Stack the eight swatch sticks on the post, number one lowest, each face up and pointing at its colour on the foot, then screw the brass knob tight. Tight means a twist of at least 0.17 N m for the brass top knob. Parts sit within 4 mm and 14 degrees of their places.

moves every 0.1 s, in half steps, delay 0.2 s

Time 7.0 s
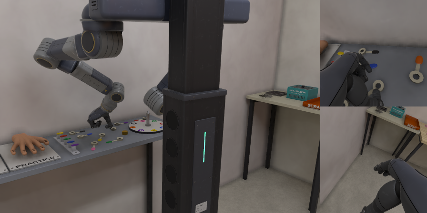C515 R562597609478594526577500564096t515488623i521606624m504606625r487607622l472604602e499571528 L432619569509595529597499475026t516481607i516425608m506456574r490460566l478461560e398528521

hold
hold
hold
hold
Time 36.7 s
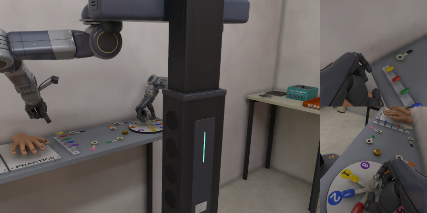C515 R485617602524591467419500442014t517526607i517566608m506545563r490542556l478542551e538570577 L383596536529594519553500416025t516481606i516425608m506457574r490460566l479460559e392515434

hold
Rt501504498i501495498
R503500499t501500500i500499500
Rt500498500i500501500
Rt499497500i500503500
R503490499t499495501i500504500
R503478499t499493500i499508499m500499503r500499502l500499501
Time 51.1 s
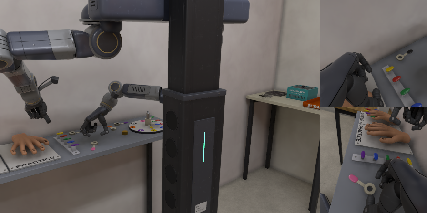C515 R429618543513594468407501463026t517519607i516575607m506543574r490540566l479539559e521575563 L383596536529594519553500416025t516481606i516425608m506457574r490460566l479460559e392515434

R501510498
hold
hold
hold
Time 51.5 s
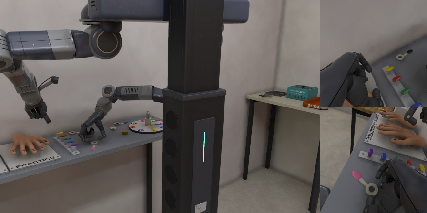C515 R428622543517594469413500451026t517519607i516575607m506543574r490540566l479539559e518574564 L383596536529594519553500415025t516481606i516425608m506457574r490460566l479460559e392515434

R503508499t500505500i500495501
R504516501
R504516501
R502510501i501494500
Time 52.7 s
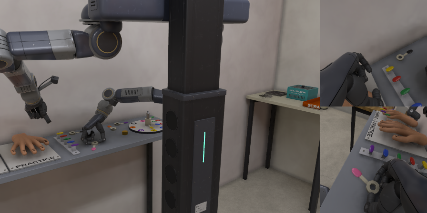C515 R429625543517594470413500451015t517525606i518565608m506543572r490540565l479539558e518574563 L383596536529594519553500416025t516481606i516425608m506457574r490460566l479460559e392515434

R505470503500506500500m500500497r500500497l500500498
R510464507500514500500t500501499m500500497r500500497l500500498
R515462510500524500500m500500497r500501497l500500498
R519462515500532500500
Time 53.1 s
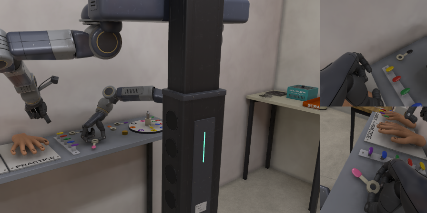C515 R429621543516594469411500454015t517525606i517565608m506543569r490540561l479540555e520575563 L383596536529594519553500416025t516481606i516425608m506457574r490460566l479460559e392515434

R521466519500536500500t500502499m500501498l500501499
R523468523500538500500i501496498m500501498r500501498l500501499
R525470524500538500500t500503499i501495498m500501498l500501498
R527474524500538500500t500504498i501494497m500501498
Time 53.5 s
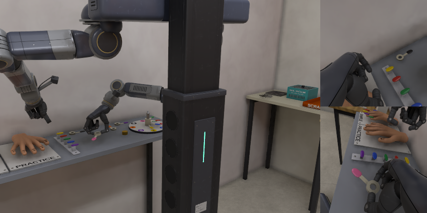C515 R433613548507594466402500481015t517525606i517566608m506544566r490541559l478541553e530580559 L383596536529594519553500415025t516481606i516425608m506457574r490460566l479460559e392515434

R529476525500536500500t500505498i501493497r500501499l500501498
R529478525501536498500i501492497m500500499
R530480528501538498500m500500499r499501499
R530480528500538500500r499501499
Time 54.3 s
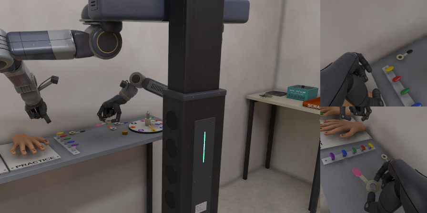C515 R445603560487594468408500538015t517526607i517566608m506545563r490543556l478542551e543586541 L383596536529594519553500416025t516481606i516425608m506457574r490460566l479460559e392515434

R531486529501538498500t500500499r500500501
R531486526501538498500l501499501
R531488526500538500500m500499501
R531490529500538500500i500497499
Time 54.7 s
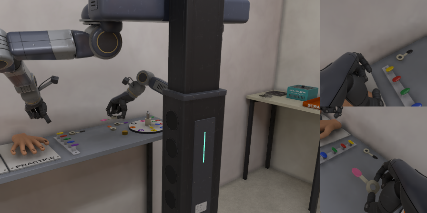C515 R451600566478594473422500563016t517525606i518565608m506545564r490543557l478542551e546586533 L383596536529594519553500416025t516481606i516425608m506457574r490460566l479460559e392515434

R531490529500538500500l500500501
R531490529500536500500
R531490529500536500500
R531490529501538498500
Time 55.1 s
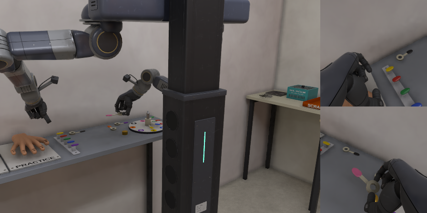C515 R457598573471594480443500582015t517525606i517566608m506544565r490543557l478541552e548586528 L383596536529594519553500416025t516481606i516425608m506457574r490460566l479460559e392515434

R532492527501538498500
R532492527500538500500
R531492529500538500500
R531494529500538500500
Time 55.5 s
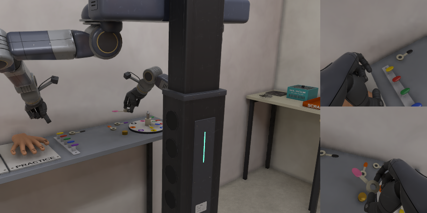C515 R463596579467594489469500595015t517525606i517566608m506544565r490543557l478541552e549586526 L383596536529594519553500416025t516481606i516425608m506457574r490460566l479460559e392515434

R530496528500538500500
R530496528500538500500
R531496529501538498500
R531496529501538498500
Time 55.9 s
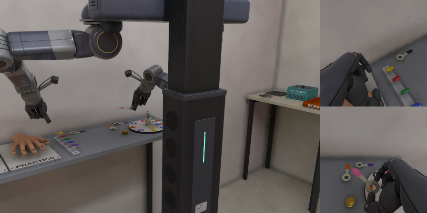C515 R469595585465594498494500600015t517525606i517566608m506544565r490543557l478541552e549586527 L383596536529594519553500416025t516481606i516425608m506457574r490460566l479460559e392515435

R531498529500538500500
R531500529500538500500
R531502529500538500500
R530504528500538500500
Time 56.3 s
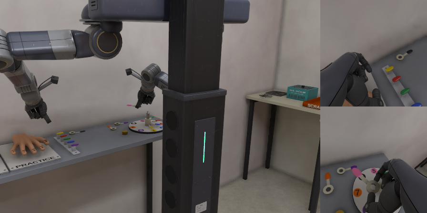C515 R476595593466594509527500596015t517525606i517566608m506544565r490543557l478541552e547586531 L383596536529594519553500416025t516481606i516425608m506457574r490460566l479460559e392515434

R530508528500538500500
R528510527500536500500
R525516524500536500500
R522522520501534498500
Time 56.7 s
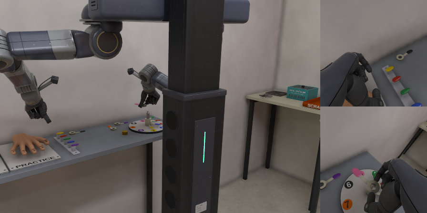C515 R482596599470594517550500587015t517525606i517566608m506544565r490543557l478541552e545586535 L383596536529594519553500416025t516481606i516425608m506457574r490460566l479460559e392515434

R514522512501528498500
R507518505500520500500
R504508501500510500500
R503502499
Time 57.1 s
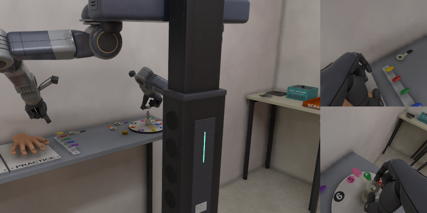C515 R485601603475594525570500572015t517525606i517566608m506544565r490543557l478541552e543586539 L383596536529594519553500416025t516481606i516425608m506457574r490460566l479460559e392515434

hold
hold
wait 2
R502510497499502502500
R502520497
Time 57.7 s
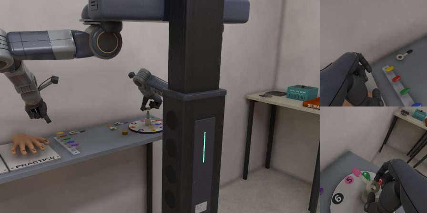C515 R485602603476594525570499571015t517525606i517566608m506544565r490543557l478541552e543586539 L383596536529594519553500416025t516481606i516425608m506457574r490460566l479460559e392515434

R502522497500502500500
R503520499
R503522499
R503524499
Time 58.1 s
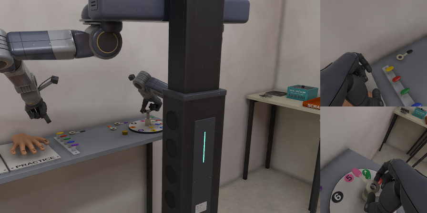C515 R485606602476594525571500570015t517525606i517566608m506544565r490543557l478541552e544586537 L383596536529594519553500416025t516481606i516425608m506457574r490460566l479460559e392515434

R503522499
R503518499
R501518498
R501518498
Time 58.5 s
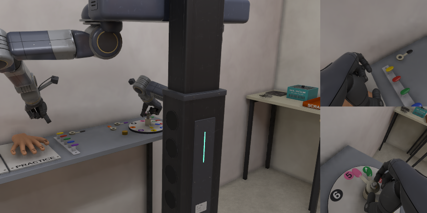C515 R485611602476594525571500570015t517525606i517566608m506544565r490543557l478541552e545586535 L383596536529594519553500416025t516481606i516425608m506457574r490460566l479460559e392515434

hold
R503502499
hold
hold
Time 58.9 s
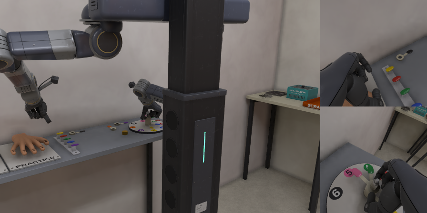C515 R485614602476594525571500570015t517525606i517566608m506544565r490543557l478541552e545586535 L383596536529594519553500416025t516481606i516425608m506457574r490460566l479460559e392515434

R503500499i500498500
R503502499t499500500i500499500
Rt500498500i500501500
R503498499t500497500i500503499
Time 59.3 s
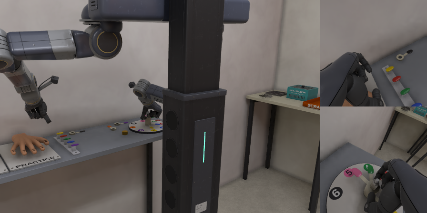C515 R485614602476594525571500570015t517525606i517566608m506544565r490543557l478541552e545586534 L383596536529594519553500416025t516481606i516425608m506457574r490460566l479460559e392515434

R501490498t500495501i500504500
R500478500t499494500i499508500m500500502r500500502l500500502
R494460498500496500500t499497500m500499506r500498504
R485446494502492501500m500499507r500500504l501498503e490498532
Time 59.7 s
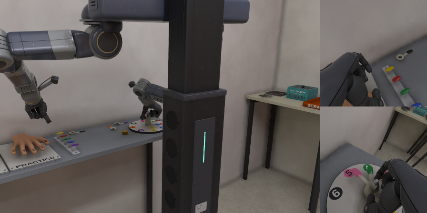C515 R485612602476594525571500570023t517520607i517570608m506544565r490543558l478541553e545586535 L383596536529594519553500416025t516481606i516425608m506457574r490460566l479460559e392515434

R455448484501490503500m500500506r500498505l501498503e479494551
R428462477501488503500m500500504r500499505l500500503
R410478472503484502500l500500503
R407488470502482504500
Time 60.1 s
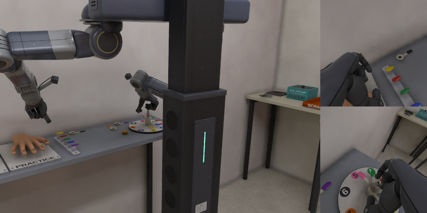C515 R475601599473593524566500575026t516519606i516575608m506543572r490541564l478539557e540585545 L383596536529594519553500416025t516481606i516425608m506457574r490460566l479460559e392515434

R405496469502482504500m500500501l501499502
R405500469502484504500
R407504470501484503500
R407508470501482503500
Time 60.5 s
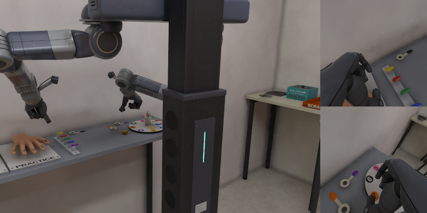C515 R451600592468592522555499584025t516519606i516575608m506543574r490541566l479539559e528581554 L383596536529594519553500415025t516481606i516425608m506457574r490460566l479460559e392515434

R407512470501482506500e441474518
R408512468501484506500e442472514
R408514471501484506500e441470505
R408518471501482506500
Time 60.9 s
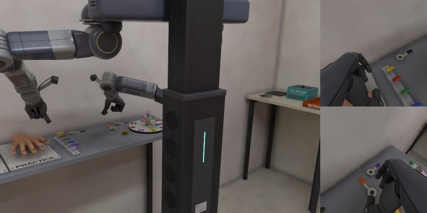C515 R430603585463591518544500590025t516519606i516575608m506543574r490541566l479539559e515575558 L383596536529594519553500415025t516481606i516425608m506457574r490460566l479460559e392515434

R411524470502482504500
R411528470502482504500
R412532473499484504500
R418540475499484504500
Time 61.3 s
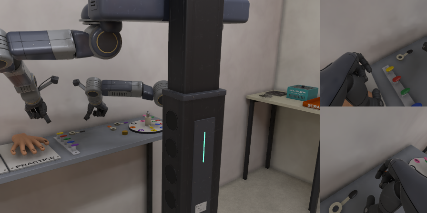C515 R409609579459590514532499595025t516519606i516575608m506543574r490541566l479539559e501568556 L383596536529594519553500416025t516481606i516425608m506457574r490460566l479460559e392515434

R434546479501484506500
R454548485501484506500
R476540493501486503500
R492530497501490503500
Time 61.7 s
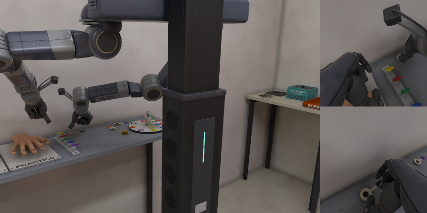C515 R396619575455589510521500598025t516519606i516575608m506543574r490541566l479539559e491561550 L383597536529594519553500415025t516481606i516425608m506457574r490460566l479460559e392515434

R500516500
hold
hold
hold
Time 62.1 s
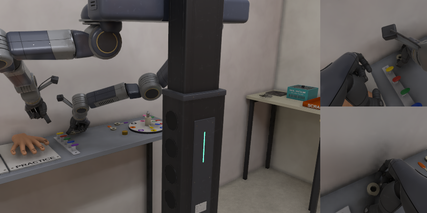C515 R395622574454588509518500598025t516519606i516575608m506543574r490541566l479539559e490561549 L383596536529594519553500415025t516481606i516425608m506457574r490460566l479460559e392515434

R506508502t501504500i501496500
R506516502i501495500
R504516501t501504500i501495500
R503510499i500495500
Ri500495500
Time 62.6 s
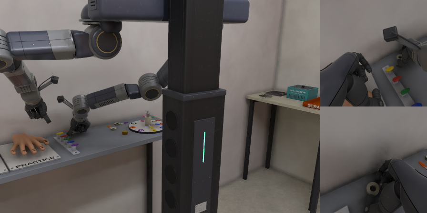C515 R395625575454588509518500598020t517522606i517571608m506543574r490541566l479539559e490561548 L383596536529594519553500416025t516481606i516425608m506457574r490460566l479460559e392515434

Rt500502500i500495500
Rt500503500i501495500
Rt499500500i500499500
Rt499502499i500497498m500500499r500500499l500500499
